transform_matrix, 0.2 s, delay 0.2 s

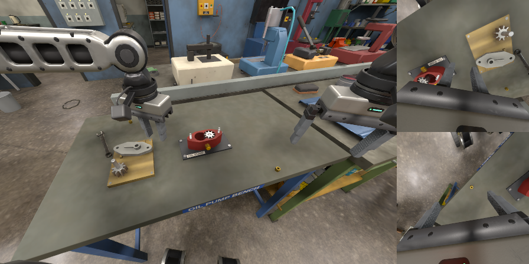R 350 -250 170, 0 0 -100, 20 98 0, 110. L 380 162 127, 0 -1 -100, 24 97 -1, 37. Base. Head 7 43. Camera 122 9 393, 72 8 -69, 11 -99 0
right matrix: -0.979 0.203 0.003 0.350 0.203 0.979 0.000 -0.250 -0.002 0.001 -1.000 0.170; gripper: 0.110
left matrix: -0.971 0.240 0.005 0.380 0.240 0.971 -0.008 0.162 -0.007 -0.007 -1.000 0.127; gripper: 0.037
base: 0.000 0.000 0.000
head: 0.115 0.755

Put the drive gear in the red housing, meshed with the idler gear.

right matrix: -0.979 0.203 0.003 0.350 0.203 0.979 -0.001 -0.250 -0.003 0.000 -1.000 0.170
left matrix: -0.999 0.043 -0.001 0.331 0.043 0.999 -0.004 0.244 0.001 -0.005 -1.000 0.124; gripper: 0.032
